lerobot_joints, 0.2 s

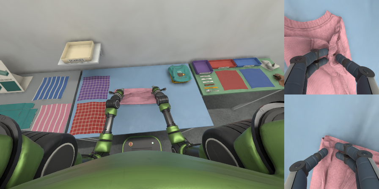R joints -10 -8 97 8 -19 161, 573 -143 792, 51 -1 -86, -81 -34 -48, 15, tips 0 -17 146, 12 15 147, -12 15 147. L joints -6 -12 104 18 -25 149, 546 165 809, 49 1 -87, 81 -36 46, 16, tips 0 17 145, 12 -16 146, -12 -15 146. Torso joints 632. Base. Camera 97 -3 1619, 48 -2 -88, -4 -100 0
{"right_j1.pos": -10.1, "right_j2.pos": -8.1, "right_j3.pos": 96.7, "right_j4.pos": 7.6, "right_j5.pos": -19.4, "right_j6.pos": 160.6, "right_grip.pos": 12, "right_thumb_x.pos": 0.0, "right_thumb_y.pos": -16.6, "right_thumb_z.pos": 145.8, "right_index_x.pos": 11.5, "right_index_y.pos": 15.4, "right_index_z.pos": 146.9, "right_middle_x.pos": -11.5, "right_middle_y.pos": 15.2, "right_middle_z.pos": 146.7, "left_j1.pos": -6.0, "left_j2.pos": -12.5, "left_j3.pos": 104.3, "left_j4.pos": 18.1, "left_j5.pos": -25.1, "left_j6.pos": 149.2, "left_grip.pos": 12, "left_thumb_x.pos": 0.0, "left_thumb_y.pos": 17.2, "left_thumb_z.pos": 145.3, "left_index_x.pos": 11.5, "left_index_y.pos": -15.8, "left_index_z.pos": 146.4, "left_middle_x.pos": -11.5, "left_middle_y.pos": -15.4, "left_middle_z.pos": 146.3, "t1.pos": 631.6, "forward.pos": 0.0, "left.pos": 0.0, "turn_left.pos": 0.0}

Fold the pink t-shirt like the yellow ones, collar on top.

{"right_j1.pos": -9.5, "right_j2.pos": -7.5, "right_j3.pos": 98.4, "right_j4.pos": 9.7, "right_j5.pos": -26.0, "right_j6.pos": 158.8, "right_grip.pos": 16, "right_thumb_x.pos": 0.0, "right_thumb_y.pos": -19.0, "right_thumb_z.pos": 145.8, "right_index_x.pos": 11.5, "right_index_y.pos": 18.2, "right_index_z.pos": 146.9, "right_middle_x.pos": -11.5, "right_middle_y.pos": 17.7, "right_middle_z.pos": 146.8, "left_j1.pos": -5.9, "left_j2.pos": -11.8, "left_j3.pos": 105.7, "left_j4.pos": 16.3, "left_j5.pos": -30.7, "left_j6.pos": 151.5, "left_grip.pos": 17, "left_thumb_x.pos": 0.0, "left_thumb_y.pos": 19.6, "left_thumb_z.pos": 145.5, "left_index_x.pos": 11.5, "left_index_y.pos": -18.7, "left_index_z.pos": 146.4, "left_middle_x.pos": -11.5, "left_middle_y.pos": -18.5, "left_middle_z.pos": 146.5, "t1.pos": 631.6, "forward.pos": 0.0, "left.pos": 0.0, "turn_left.pos": 0.0}
